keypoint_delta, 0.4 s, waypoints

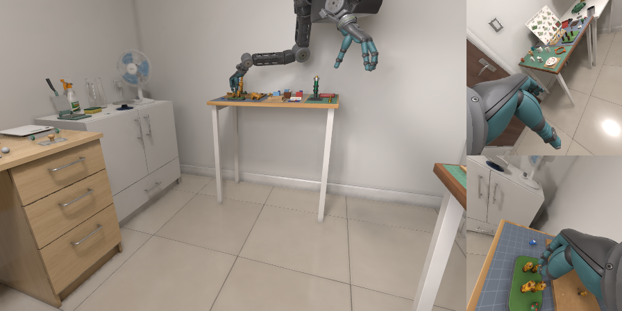R 3 184 1800, -2 100 0, -69 -1 73, 0, tips 15 37 124, 21 53 126, 6 44 74, -10 40 66. L 409 24 926, -8 100 1, -58 -6 81, 96, tips 15 12 123, 21 -106 124, 4 -106 125, -13 -107 122. Base. Camera 1063, -1 34 94, 100 3 0

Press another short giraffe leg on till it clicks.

R497494498508500497502500504t499501500i500502499m500500500r500500500 L502500499500499501500499501 B500500500
